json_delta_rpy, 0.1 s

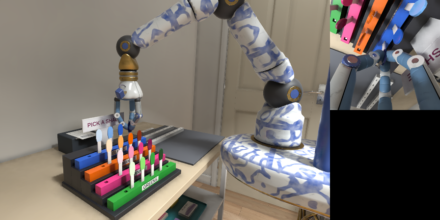R 476 282 152, -2 1 -100, 100 -5 -2, 0, tips 0 -9 146, 6 4 145, -6 4 145. Base. Camera 28 758 325, 53 -83 -18, -84 -55 3

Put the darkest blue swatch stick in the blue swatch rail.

{"arm": {"position": {"x": 0.1, "y": 0.1, "z": 0.5}, "grip": 0.03, "thumb": {"thumb_x": 0.0, "thumb_y": -5.2, "thumb_z": 3.4}, "index": {"index_x": 3.0, "index_y": 3.5, "index_z": 3.0}, "middle": {"middle_x": -3.1, "middle_y": 4.9, "middle_z": 3.5}}}
